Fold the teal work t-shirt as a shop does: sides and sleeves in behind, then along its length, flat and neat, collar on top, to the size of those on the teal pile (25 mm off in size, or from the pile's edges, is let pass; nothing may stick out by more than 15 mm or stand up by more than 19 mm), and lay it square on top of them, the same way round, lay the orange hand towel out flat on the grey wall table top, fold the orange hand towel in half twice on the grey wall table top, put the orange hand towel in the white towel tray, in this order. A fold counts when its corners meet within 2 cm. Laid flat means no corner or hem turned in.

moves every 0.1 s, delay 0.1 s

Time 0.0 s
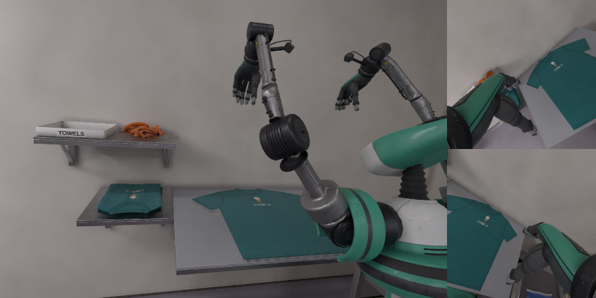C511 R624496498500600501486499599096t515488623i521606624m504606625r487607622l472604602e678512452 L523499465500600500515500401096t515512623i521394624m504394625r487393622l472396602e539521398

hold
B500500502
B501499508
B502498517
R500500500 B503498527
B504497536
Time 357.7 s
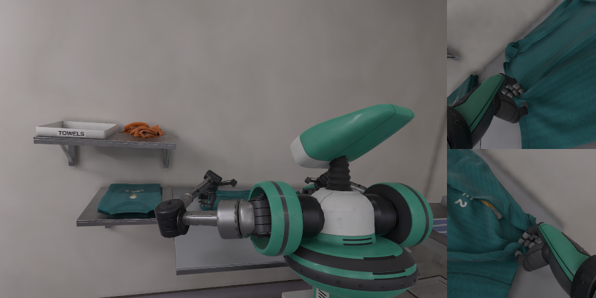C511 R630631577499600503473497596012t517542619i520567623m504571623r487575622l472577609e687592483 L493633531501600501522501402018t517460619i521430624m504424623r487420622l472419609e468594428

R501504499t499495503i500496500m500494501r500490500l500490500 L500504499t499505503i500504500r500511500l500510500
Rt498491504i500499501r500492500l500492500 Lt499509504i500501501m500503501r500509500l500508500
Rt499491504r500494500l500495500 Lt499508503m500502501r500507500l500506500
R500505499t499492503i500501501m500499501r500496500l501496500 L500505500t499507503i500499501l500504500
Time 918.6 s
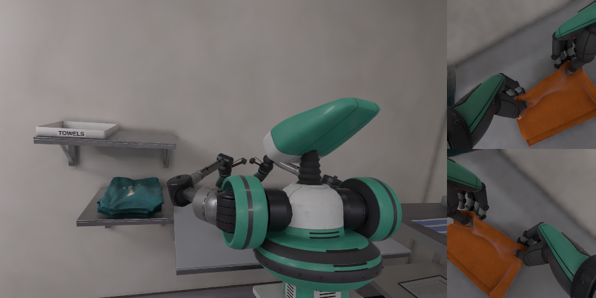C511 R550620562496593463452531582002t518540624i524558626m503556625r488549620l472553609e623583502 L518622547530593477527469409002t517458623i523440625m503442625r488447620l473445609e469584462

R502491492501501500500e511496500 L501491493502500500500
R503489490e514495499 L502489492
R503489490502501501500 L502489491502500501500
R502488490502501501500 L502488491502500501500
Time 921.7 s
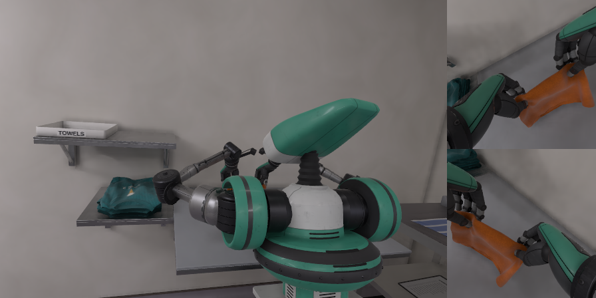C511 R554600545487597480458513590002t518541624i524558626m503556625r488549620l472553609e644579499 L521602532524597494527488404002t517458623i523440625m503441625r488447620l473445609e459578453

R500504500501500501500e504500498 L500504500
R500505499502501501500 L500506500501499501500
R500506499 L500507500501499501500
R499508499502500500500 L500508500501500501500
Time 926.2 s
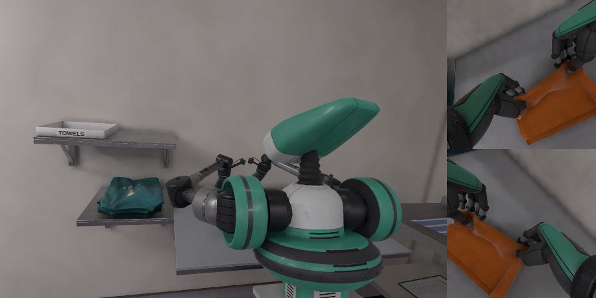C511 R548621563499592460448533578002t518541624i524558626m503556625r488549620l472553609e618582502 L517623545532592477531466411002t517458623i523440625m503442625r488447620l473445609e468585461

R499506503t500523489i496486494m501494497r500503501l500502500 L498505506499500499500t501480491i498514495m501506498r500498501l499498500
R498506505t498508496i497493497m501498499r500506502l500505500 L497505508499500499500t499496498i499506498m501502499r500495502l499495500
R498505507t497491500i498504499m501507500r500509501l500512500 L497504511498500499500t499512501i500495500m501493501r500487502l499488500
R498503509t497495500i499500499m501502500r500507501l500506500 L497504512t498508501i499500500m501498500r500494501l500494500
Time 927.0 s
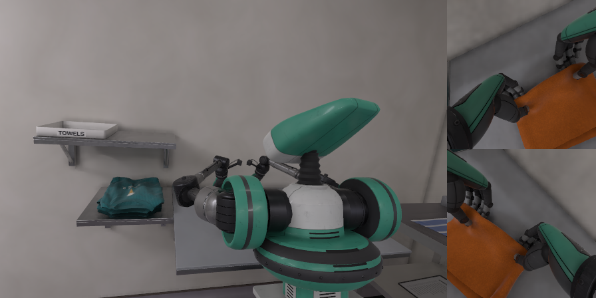C511 R546625568499592462447532579018t515530624i521562625m504563625r488562621l472564609e612581502 L514627553534590474531463412022t515472624i521435625m504435625r488435621l472434609e474585465

R497495509504500502500t501494500i500507500m500507500r500508500l500508500 L496495515502500501500t500505500i500493500m500493500r500493500l500493500
R497491508504501502500t501493500i501509500m500509500r500510500l500510500 L496492513503500501500t500507500i500492500m500492500r500492500l500492500
R498485505505500502500 L497485509505500502500m500493500e500490502
R500480501506500502500e517494502 L498479505507499503500
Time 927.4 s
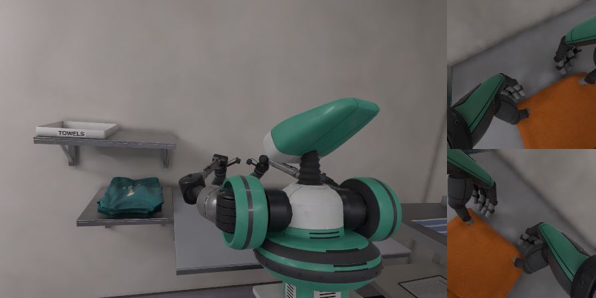C511 R545623572496594467447526580032t515523624i521570625m504570625r488571621l472573609e610580501 L512625559533591475531465412034t515477624i521429625m504428625r488428622l472426610e479583468

R502475496507500503500 L500474499508499503500
R503471491508500504500 L502471495509500503500
R504471487508500504500 L503470491510500504500
R505473485507500503500 L503472489509500504500
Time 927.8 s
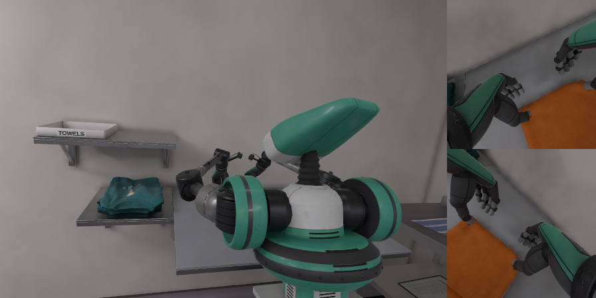C511 R545614571492597476446516582042t515519624i521575625m504575625r488576621l472578609e619579502 L512616560529595485533476409042t515482624i521425625m504425625r488424622l472422609e475580467

R504483489504500502500 L502483492506500503500
L501494496
hold
hold
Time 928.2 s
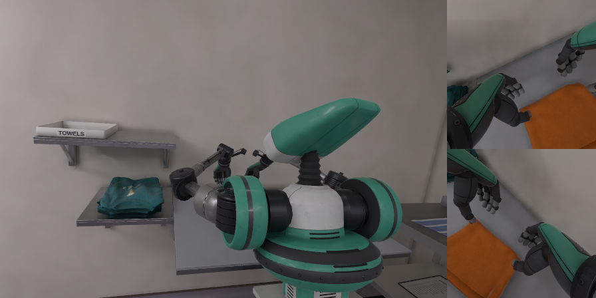C511 R547606567489598483445508583042t515519624i521575625m504575625r488576621l472578609e628578502 L513608557524597494533486407042t515482624i521425625m504425625r488424622l472422609e471578464

hold
hold
R500499498t500499500m500501500 L501499498
R501499497500501500500t500498500i500502500m500502500r500502500l500502500 L501499496t500501500i500499500m500499500r500499500l500499500
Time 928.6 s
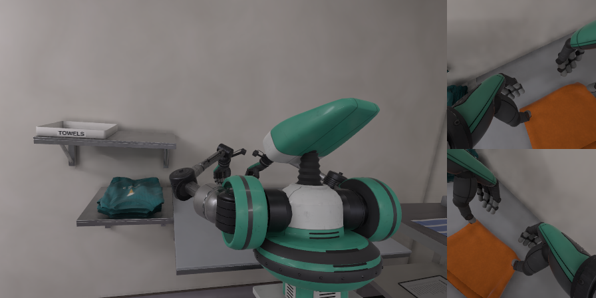C511 R547606567489598482445509583042t515519624i521575625m504575625r488576621l472578609e628578502 L512609558524597494533485407042t515482624i521425625m504425625r488424622l472422609e471578464

R502500494500502500500 L502500492501500500500
R503500491500503501500t500497500i500503500m500503500r500503500l500503500 L503499488t500502500i500498500m500498500r500498500l500498500
R505501488500504501500t500497500i500503500m500503500r500503500l500503500 L504499484502500501500t500503500i500498500m500497500r500497500l500498500
R506500485500504501500 L504499481502500501500i500498500l500498500
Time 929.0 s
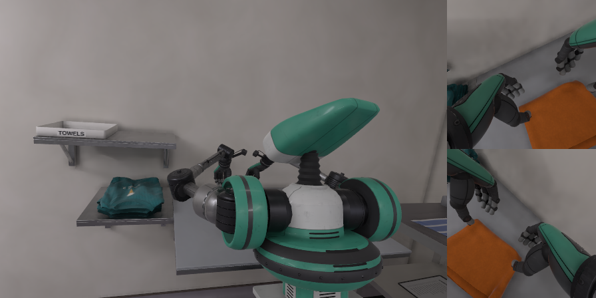C511 R547607565488598483447509585046t515517624i521577625m504577625r488578621l472580609e630579502 L513609555524597495533486407044t515483624i521424625m504424625r488423622l472421610e469579462

R506501484500504501500t500496500i500504500m500503500r500504500l500503500 L506500479502501501500t500503500i500497500m500497500r500497500l500497500
R506501483500504501500t500497500i500502500r500502500 L505500479502501500500e487499489
R506502483500504500500t500495500i499504500m500504500r500504500l501504500 L505500479502501500500t501504500i500496500m500497500r500496500l500496500
R506503482500503500500t500498500i499502500m500502500r500502500l501502500 L505500479502501500500t501502500i500498500m500498500r500498500l500498500
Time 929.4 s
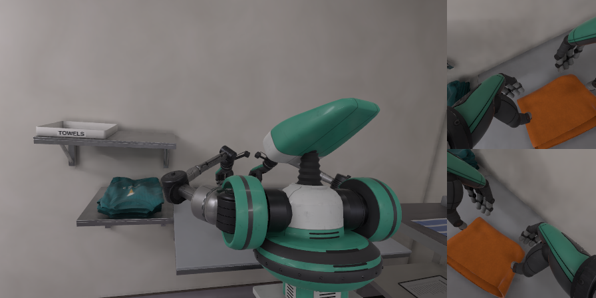C511 R549607559485598484452507588054t515513624i522581625m504581625r488582621l472583609e637581500 L515609547523597498533490406050t514486624i521420625m504420625r488420622l472418610e464580458

R506504481500502500500t500495500i500505500m500505500r500505500l501504500 L505501479501501501500t500505500i500495500m500496500r500496500l500496500
R506505481500502500500t500498500i500502500m500502500r500502500l500502500e517501494 L505503479501501501500t500502500i500498500m500498500r500498500l500499500
R506506481501502500500t500494500i500506500m500506500r500506500l500505499 L505505479501502500500t500506500i500494500m500494500r500494500l500495499
R506507481501502501500t500498500i500502500m500502500r500502500l500501500 L505507479501502500500t500502500i500498500m500498500r500498500l500499500
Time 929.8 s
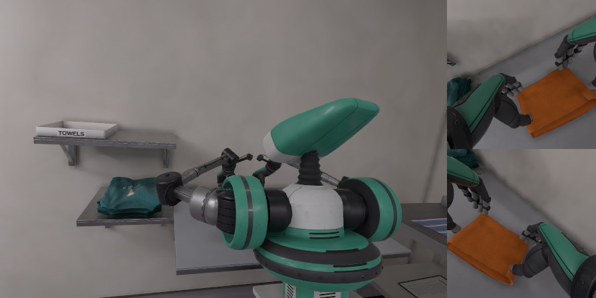C511 R552609552485598485456507589062t515509624i521585625m504585625r488586621l473588609e643582499 L518610539522598500532493406058t515490624i521416625m504417625r487416622l472413610e459580453

R506509480t500495500i500505500m500505500r500505500l500505499 L504509480501502500500t500507500i500494500m500493500r500494500l501496499
R506510482500502500500t500498500i500501500m500501500r500501500l500501500 L504511481501502501500t500502500i500498500m500498500r500498500l500498500
R506511483t500496500i500504500m500504500r500504500l500503499 L504512482t500505500i500495500m500495500r500495500l500495498
R505512484500501500500 L504513483500502500500
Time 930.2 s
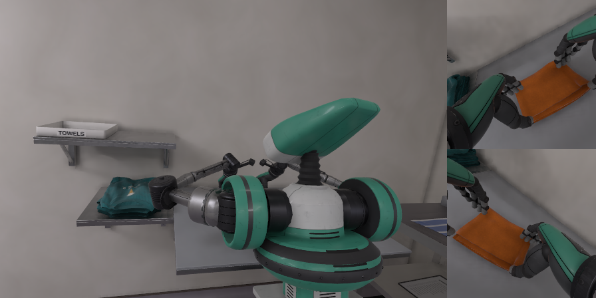C511 R555612545483598487458505591070t515504624i521589625m504589625r488590621l473592608e650584496 L520613531522598501530495405069t515495624i521411626m504411625r487411622l473410609e456582449

R504513486 L504515485t500503500
R503515487500501500500 L503516488l500499500
R503514490 L503516490500501500500
R502513492 L502514493
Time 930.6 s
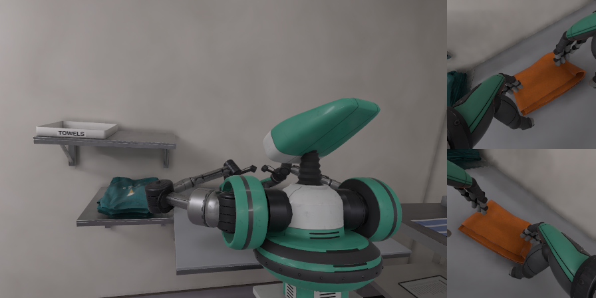C511 R556618539483598488460505591075t515502624i521592625m504592625r488592621l472594608e654586494 L521619525521598501528495404075t515498624i521408626m504408625r487408622l472406607e454585445

R502509495 L502510495
R501506497 L501506497
hold
R500501500
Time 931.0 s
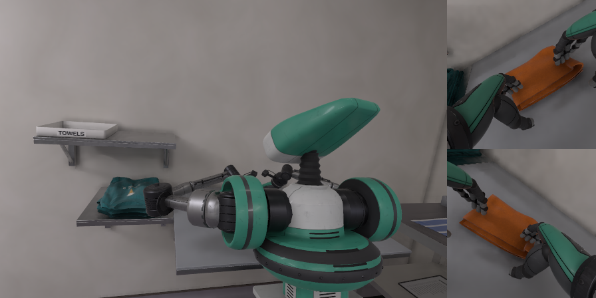C511 R557622537483598488460505592075t515502624i521592625m504592625r488592621l472594608e655588492 L522624522521598501527495404075t515498624i521408626m504408625r487408622l472406608e453587444

hold
hold
R500504499 L500504500
R500513499 L500513500
R500516499 L500516500
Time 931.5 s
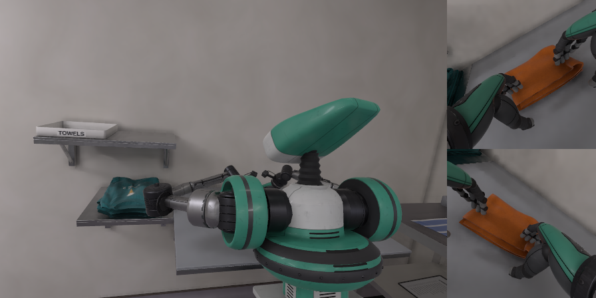C511 R557623537483598487460505591075t515502624i521592625m504592625r488592621l472594608e655588492 L522624522521598501527495404075t515498624i521408626m504408625r487408622l472406608e453587444

R500510500
L500500500
hold
R500502500 L500500500
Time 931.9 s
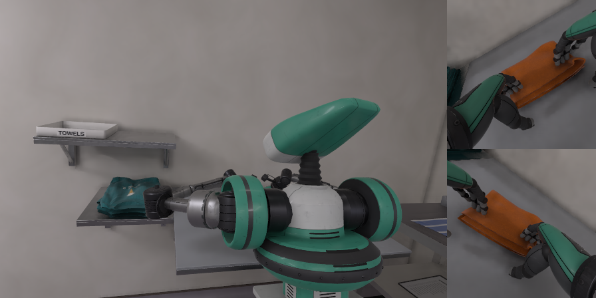C511 R557627536483598488460505592075t515502624i521592625m504592625r488592621l472594608e656590492 L522628522521598501527495404075t515498624i521408626m504408625r488408622l472406608e453589443

hold
R500501500 L500501500
hold
hold
Rr500500501 Lm500499500
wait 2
Rm500500501r500501500 L500502500
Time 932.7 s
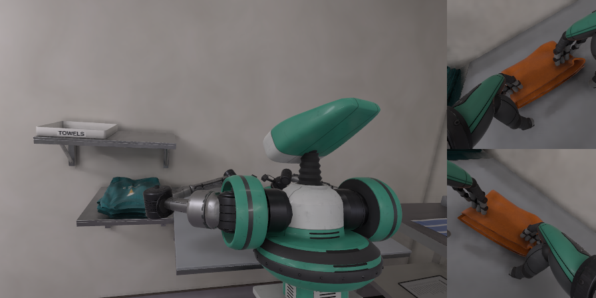C511 R557627536483598488460504592075t514502624i521592625m504592625r488592622l472594608e656590492 L522628522521598501527495404075t515498624i521408626m504408625r488408622l472406608e453589443

Lr500499500
L500502500
hold
R499501499 L499501500m500500501
R498501499 L498501500
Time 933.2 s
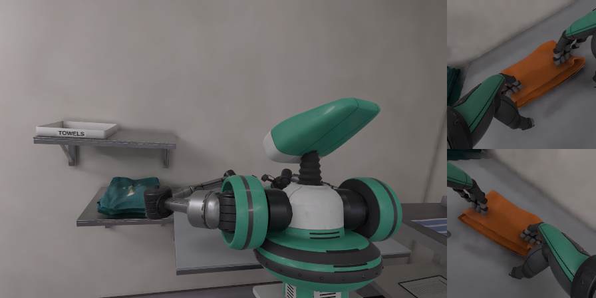C511 R557627536483598488460504592075t514502624i521592625m504592626r488592622l472594608e656590492 L522629522521598501527495404075t515498624i521408626m504408625r488407622l472406608e453589443

R495501498499501500500 L495501499499501500500
R492501497 L492501498
R490501495499501500500m500501499 L489500498500502500500
R488501494499502500500r500500499 L487501497
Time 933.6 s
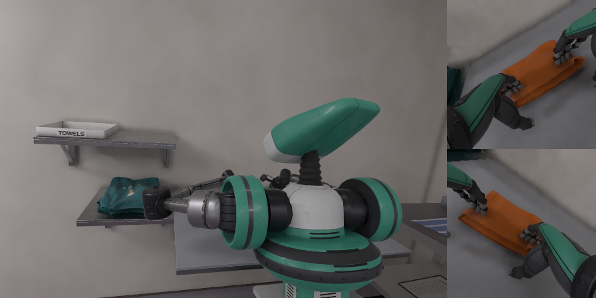C511 R555627536483598488461504592075t514502624i521592625m504592626r488593622l472594608e654590492 L520629522521598501526495404075t515498624i521408626m504408626r488407622l472406608e452589442

R486501493 L485501497500502500500r499500500
R484501493500502500500 L484501496499502500500m500500499
R483500492500502500500 L483500496499502500500
R483500492499502500500 L482500496499502500500
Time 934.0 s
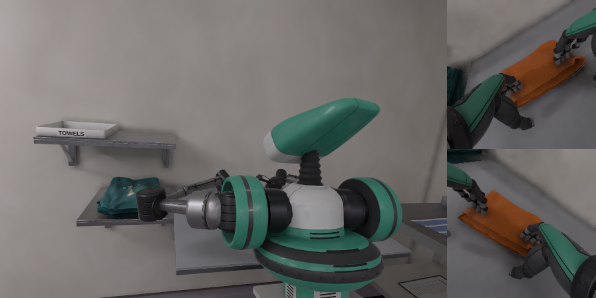C511 R550627533482598489464504593076t514502624i521592625m504592625r487593621l472594608e650591494 L514629520521598500523495403075t515498624i521408626m504408625r487407622l472406608e449588437

R483500492499502500500r500500501 L481500496500502500500
R482501492500503500500m500500501 L482501496500503500500r500501500
R483501492500503500500 L483501496
R484501493m500499501 L484500496499502500500
